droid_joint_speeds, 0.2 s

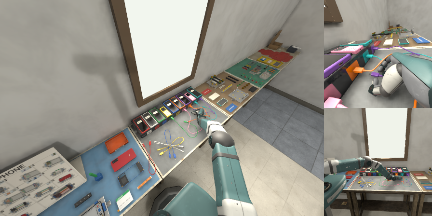R joints -41 85 54 -19 62, 644 559 -1, 7 77 -63, 100 -7 3, 14, tips 18 26 106, 17 66 108, 6 43 73. Torso joints 698. Base. Head 52 50. Camera -13 233 825, 40 51 -77, 79 -62 0

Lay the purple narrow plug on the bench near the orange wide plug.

[-0.02, 0.07, -0.05, 0.06, 0.02, 0.85, 0.000, 0.000, 0.000, 0.000, 0.000, 0.000, 0.000, 0.000, 0.005, 0.000, 0.000, 0.000, 0.00, 0.00, 0.00]
